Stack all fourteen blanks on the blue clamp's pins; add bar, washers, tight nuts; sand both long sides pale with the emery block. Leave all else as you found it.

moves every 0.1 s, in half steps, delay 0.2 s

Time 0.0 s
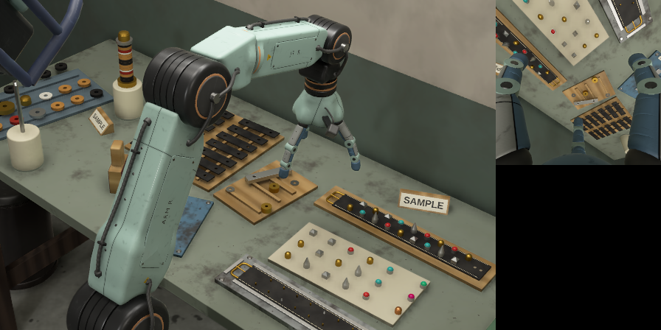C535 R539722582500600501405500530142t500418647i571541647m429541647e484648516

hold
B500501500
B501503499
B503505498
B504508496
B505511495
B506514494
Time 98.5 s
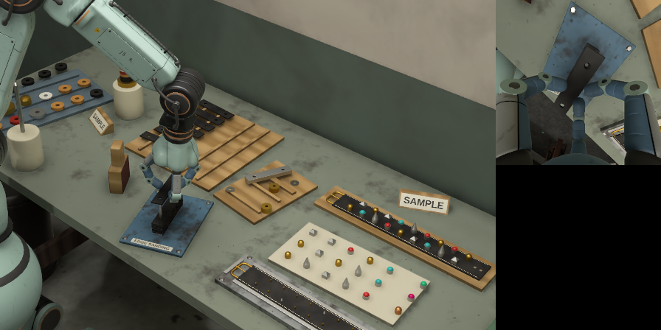C535 R467755593488599507594514469024t500474633i513510631m486509631e405643597

R500508498
R500510498t500507496i501496500m500497500
R500516500
R500530500
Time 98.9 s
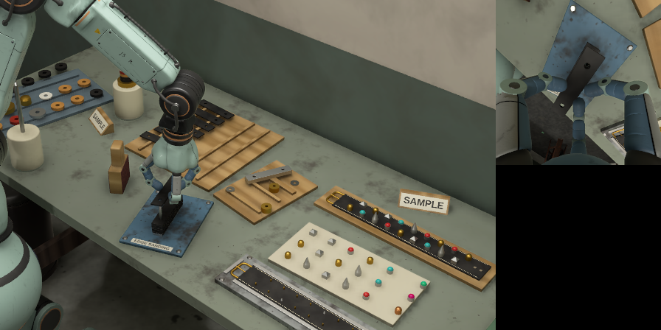C535 R467756592488599507594513469024t500474633i513510631m486509631e405643597

R500544500t500505497i501497500
R500544500t500502499i500499500m500499500
R500536500t500499500i501500500m499500500
R500522500t500497500i503502500m497502500
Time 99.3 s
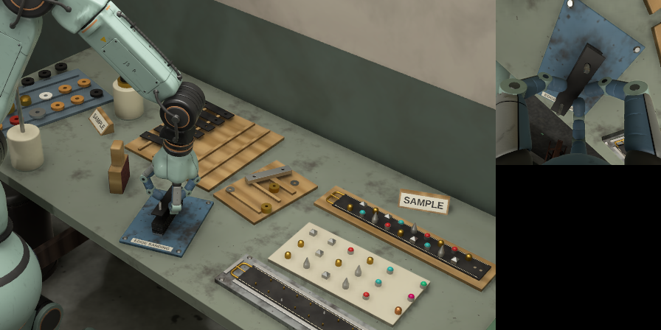C535 R467763592488599507594514469024t500474633i513510631m485509631e409644597

Rt500494500i505503500m495503500
Rt500496500i509504501m491505501
Rt500499499i508503501
R500494500i506502501m495502501
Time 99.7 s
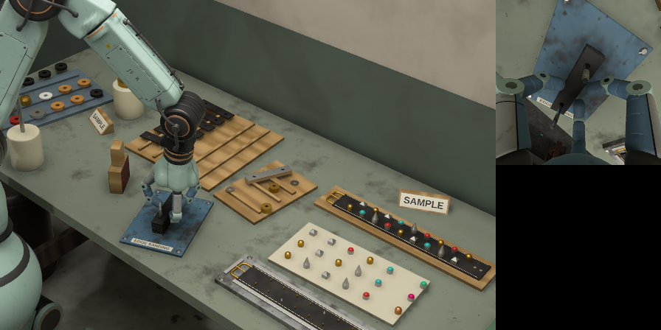C535 R467767592488599507594513469032t500470633i517512631m482511631e412646597

R498468500497500496500t500502499
R498438502494500491500i502500500m499500500
R499424516494492489500t500501500m499500500
R499430535494484489500
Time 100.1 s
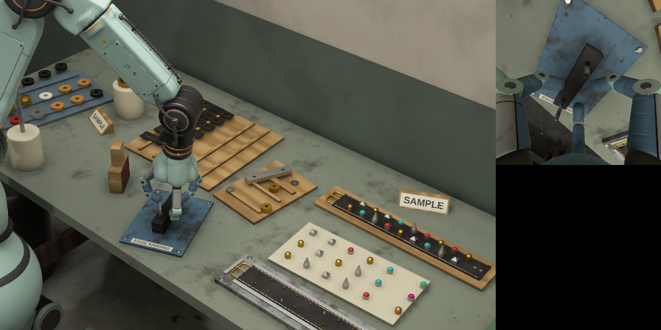C535 R467762592490599506594511469041t500471632i524515632m476514632e410645597

R502458557494474489500
R501488573496466491500
R501500582497464495500
R501500584500462498500
